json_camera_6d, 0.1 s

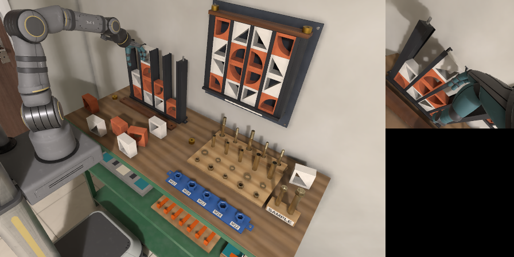R -262 -313 1168, 2 76 65, 63 -51 58, 63, tips 13 2 104, 17 77 106, 3 77 105. Base. Camera 1599, 4 -78 -63
{"arm": {"position": [-0.262, -0.313, 1.168], "rotation": [-0.773, -0.401, 0.492, 0.635, -0.507, 0.583], "gripper": 0.063, "thumb": [0.013, 0.002, 0.104], "index": [0.017, 0.077, 0.106], "middle": [0.003, 0.077, 0.105]}, "base": [0.000, 0.000, 0.000]}

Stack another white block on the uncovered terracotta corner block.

{"arm": {"position": [-0.240, -0.243, 1.175], "rotation": [-0.763, -0.408, 0.502, 0.646, -0.508, 0.570], "gripper": 0.063, "thumb": [0.013, 0.002, 0.104], "index": [0.017, 0.077, 0.106], "middle": [0.003, 0.078, 0.105]}, "base": [0.000, 0.000, 0.000]}
